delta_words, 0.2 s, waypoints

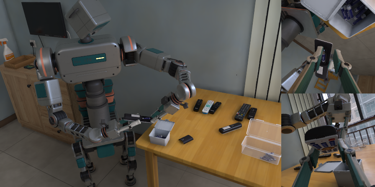R -82 786 1202, 94 -35 4, 8 8 -99, 44. L 16 772 1184, -63 73 27, -9 27 -96, 26. Camera 923, -3 46 89, 100 8 0

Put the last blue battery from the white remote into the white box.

R right 0 close 10 L left 6 up 9 away 6 tipnear 4 ccw 2 tipright 11
